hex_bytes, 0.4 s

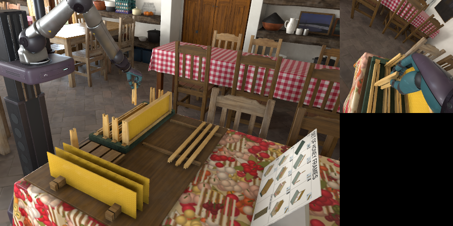R -181 570 1452, 2 100 4, 76 -4 65, 5, tips 15 37 124, 24 56 126, 7 57 125, -10 43 56, -22 41 51. Base. Camera 1526, 2 45 89, 100 -5 0

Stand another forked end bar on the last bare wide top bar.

938BD28C17F8830510FFF800800800800800800800800800800800800800800800800800800
